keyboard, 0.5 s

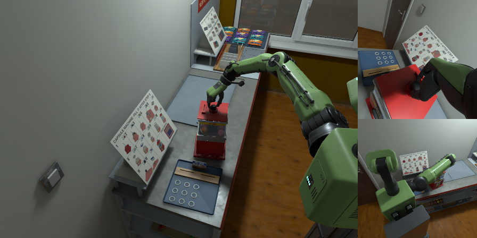R 173 872 1061, 0 100 0, -94 0 -34, 16, tips 15 26 124, 15 72 126, 7 44 70, -10 41 62. Base. Camera 1210, -1 67 74, 100 2 0

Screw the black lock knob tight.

> x11 thumb -18 10 0 index 18 -10 0
